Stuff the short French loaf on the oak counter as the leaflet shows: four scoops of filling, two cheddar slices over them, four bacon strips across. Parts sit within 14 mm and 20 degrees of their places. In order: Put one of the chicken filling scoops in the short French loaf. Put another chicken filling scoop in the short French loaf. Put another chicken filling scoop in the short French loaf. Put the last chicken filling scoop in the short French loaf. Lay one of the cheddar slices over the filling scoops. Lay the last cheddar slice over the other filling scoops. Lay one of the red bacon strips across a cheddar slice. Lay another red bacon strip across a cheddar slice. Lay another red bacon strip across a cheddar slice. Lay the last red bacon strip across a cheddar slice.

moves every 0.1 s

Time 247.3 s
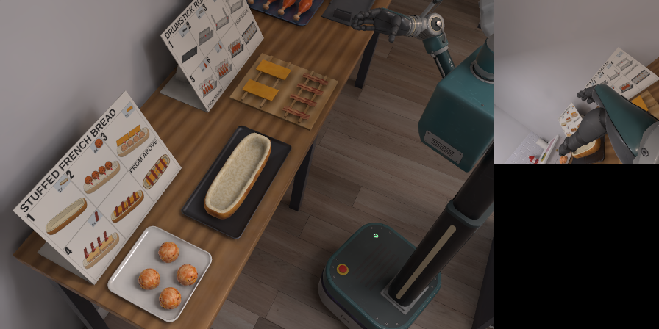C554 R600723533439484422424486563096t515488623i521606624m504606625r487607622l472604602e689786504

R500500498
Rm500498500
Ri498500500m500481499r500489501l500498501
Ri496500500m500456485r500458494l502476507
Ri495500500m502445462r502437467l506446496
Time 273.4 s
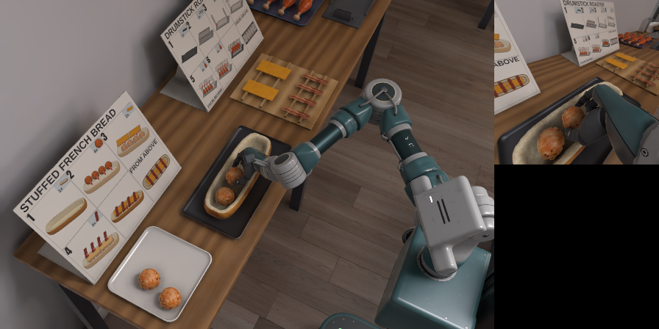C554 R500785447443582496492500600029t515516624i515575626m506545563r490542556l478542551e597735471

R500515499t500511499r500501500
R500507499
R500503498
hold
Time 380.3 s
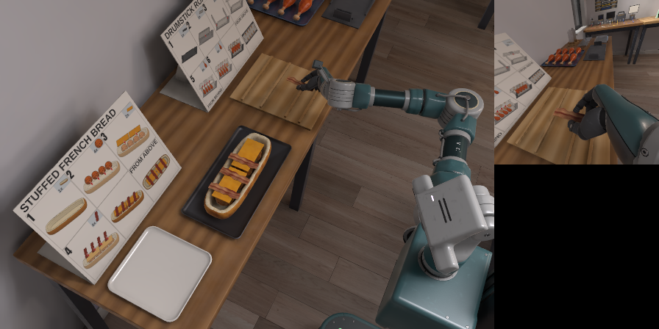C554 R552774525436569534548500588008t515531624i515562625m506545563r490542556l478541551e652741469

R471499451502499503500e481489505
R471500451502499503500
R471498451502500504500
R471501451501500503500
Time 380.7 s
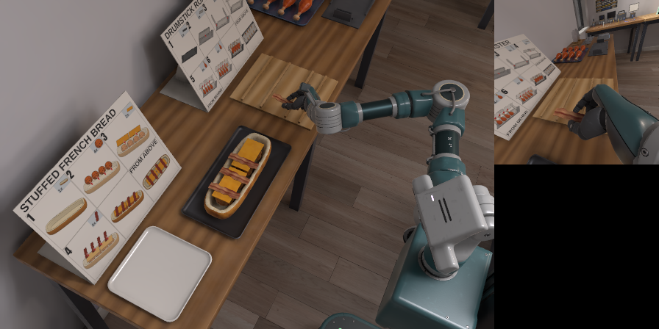C554 R541774508433565536547500588008t515531624i515562625m506545563r489543556l478542551e642736472

R471500452502500503500
R471500452502500503500
R471501451502500504500e454489502
R472502451501500504500e452488499
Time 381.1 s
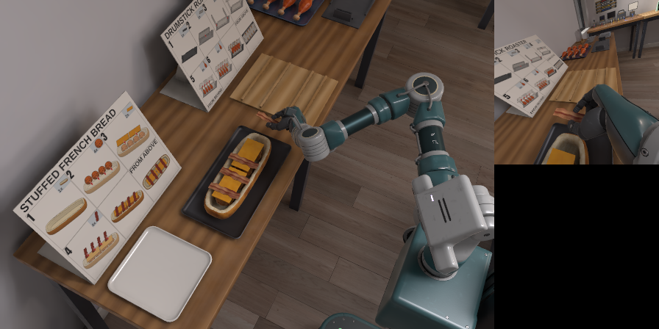C554 R526774486430560538547500588008t515531624i515562625m506545563r489543556l478542551e625732474

R473503453501500503500
R478504461501500502500
R483505472
R490504483501499501500
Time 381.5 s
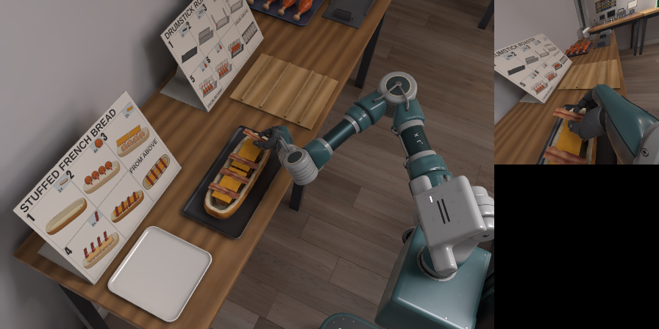C554 R518776473428558539548500588008t515531624i515562625m506545563r489543556l478542551e606730472

R495502491
Rt500510497
hold
hold
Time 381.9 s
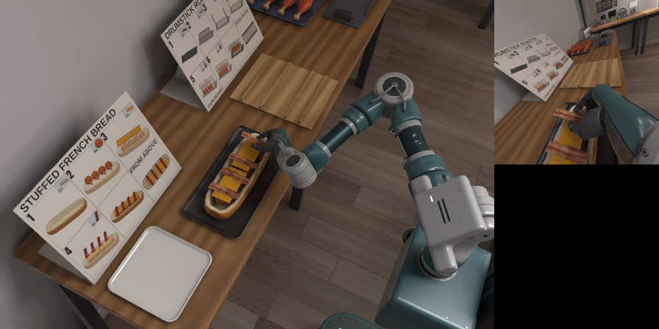C554 R516776471428557539547500588008t515531624i515562625m506545563r489543556l478542551e604730472

R498504500
R496508501
R496513501500499500500
R498513500
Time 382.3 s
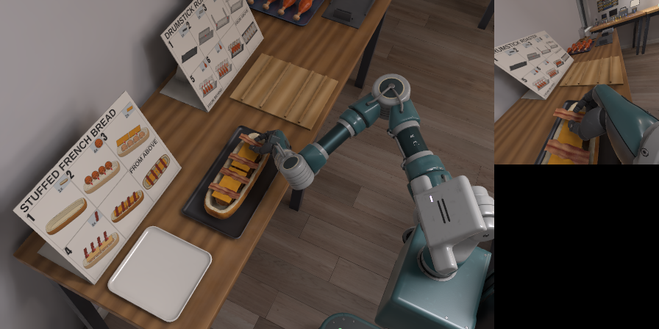C554 R515780471427557538546500589008t515531624i515562625m506545563r489543556l478542551e603731472

R500510499
R500505499
R500502499
hold
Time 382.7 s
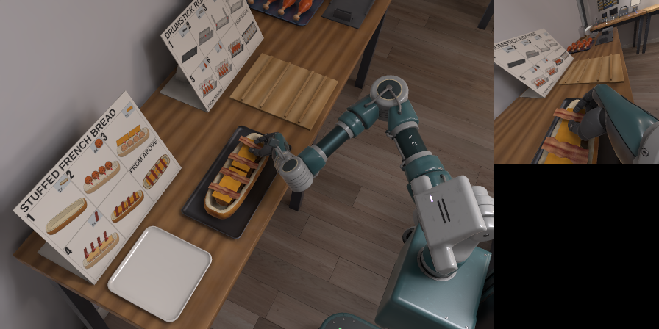C554 R515783472427557538546500589008t515531624i515562625m506545563r489543556l478542551e602733472

hold
Rt500507498i501493498
Rt500502499i500498499
Rt500499500i500501500
Rt500499500i500501500
Rt500498500i500502500
Rt500498500i500502500
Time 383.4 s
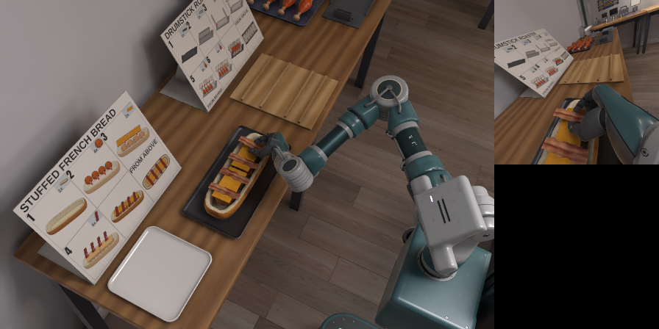C554 R515783472427557538546500589011t515529624i515564625m506545563r489543556l478542551e602733472

Rt500496500i500504500
Ri500502500
hold
hold
hold
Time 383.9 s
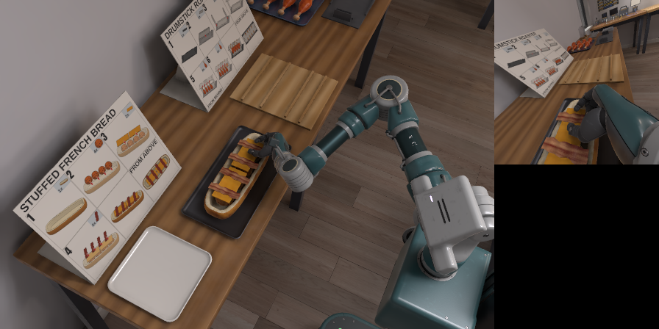C554 R515783472427557538546500589016t515525624i515567625m506545563r489543556l478542551e602733472

hold
R501494498t500494500i500506500m500499505r500499502l500499501
R501488498t500488500i500512500m500498507r500498506l501498505
R501478497499499499500t501484500i500517500m500499508r500498504l500499504
R503471495499498498500t501484500i500516500m500500506r500498506l501499503
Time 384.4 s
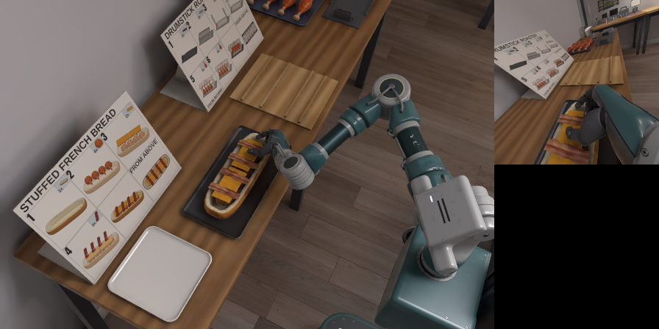C554 R515778471427558537546500589031t515515624i515579625m506543569r490541560l478540555e604731472

R509465488498496496500m500500504r500499505l500500502e515482500
R515462481497494493500m500500503e519480500
R520463476497493492500t500498500l500500502e519481499
R521469474497493492500r500500502
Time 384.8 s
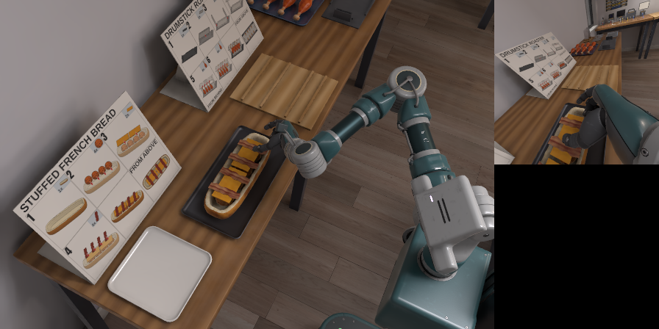C554 R519765466429564531540500592047t516504624i515589625m506543574r490540565l478540556e610723472

R518478478498494494500l501500502
R512486483499496496500
R507492490499498497500
R504495494l500500501
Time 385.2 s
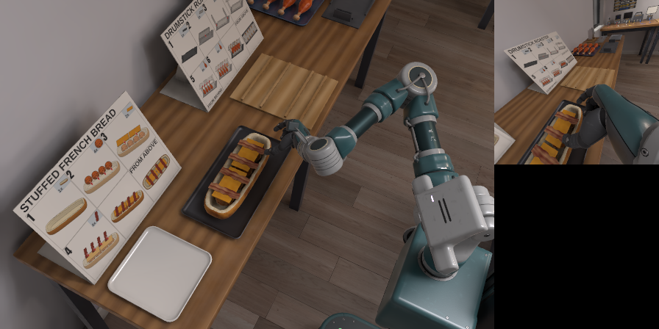C554 R526757457433570523533500594047t515504624i515589625m506543574r490540566l479540559e614720471

R502498497
hold
hold
hold
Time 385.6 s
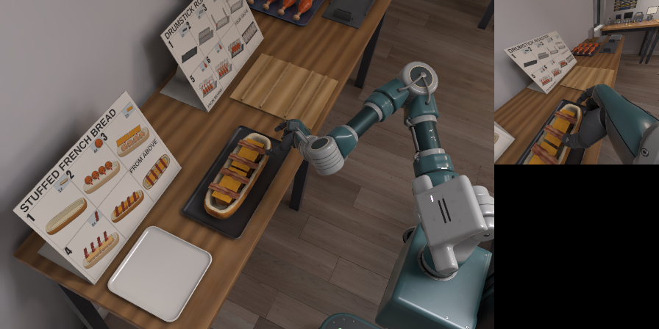C554 R527757457433571523533500595047t515504624i515589625m506543574r490540566l478539559e614720471

hold
hold
hold
hold
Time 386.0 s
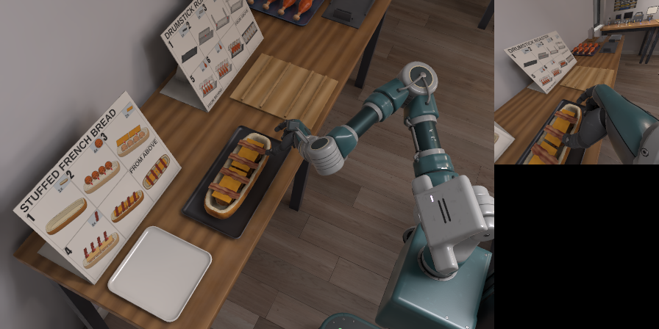C554 R527757457433571523533500594047t515504624i515589625m506543574r490540566l478539559e614720471

hold
hold
hold
hold
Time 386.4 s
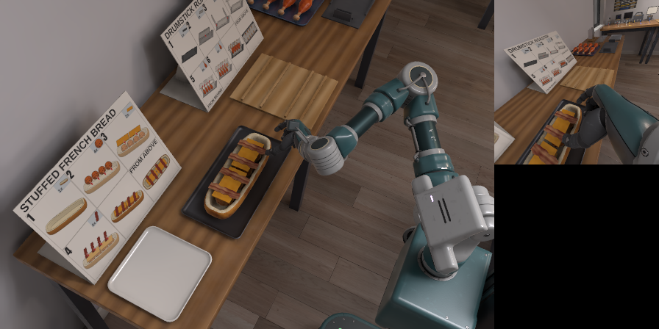C554 R527757457433571523533500594047t515504624i515589625m506543574r490540566l478539559e614720471

done
